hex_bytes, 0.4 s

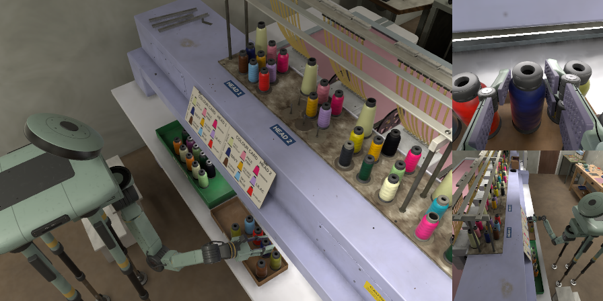R 68 1455 759, 89 32 32, 34 0 -94, 42. Base. Camera 1561, -5 75 66, 100 7 0

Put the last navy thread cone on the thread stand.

AD787E4A6800800800D59800800800
